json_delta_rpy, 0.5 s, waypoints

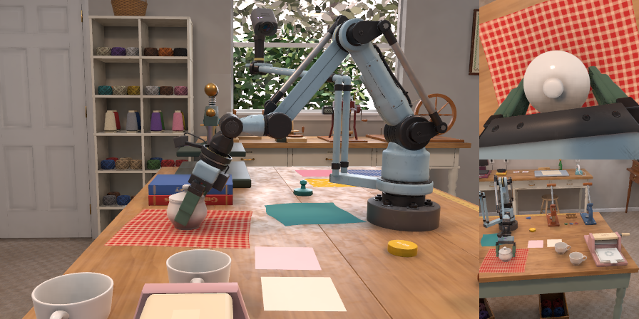R 367 -331 34, 26 -36 -90, -81 -59 0, 94. Camera 961 370 276, -73 -67 -14, -68 74 0

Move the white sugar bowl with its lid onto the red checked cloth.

{"arm": {"position": {"x": -16.1, "y": 22.3, "z": 79.5}}}
